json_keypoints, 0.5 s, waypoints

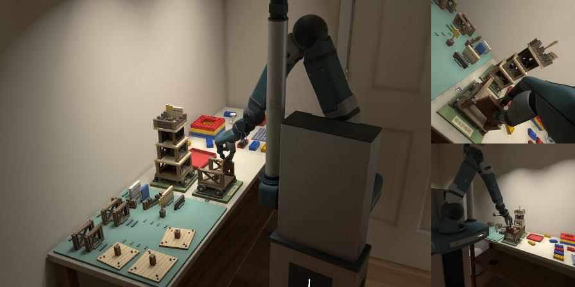R 114 453 147, 18 4 -98, -10 99 3, 0, tips 16 37 125, 17 56 125, 6 45 63. Base. Camera -1126 -349 931, 74 51 -44, 55 -83 -3
{"arm": {"points": [92.3, 447.6, 264.6, 115.1, 443.0, 146.5, 113.1, 462.9, 147.0], "thumb": [15.6, 37.0, 124.6], "index": [16.5, 56.1, 125.4], "middle": [6.4, 45.3, 62.6]}, "base": [0.0, 0.0, 0.000]}

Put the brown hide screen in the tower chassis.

{"arm": {"points": [92.6, 447.6, 258.3, 115.1, 443.1, 140.1, 113.0, 462.9, 140.7], "thumb": [17.4, 47.1, 121.5], "index": [17.7, 47.2, 122.5], "middle": [6.4, 45.3, 62.4]}, "base": [0.9, 0.0, 0.000]}
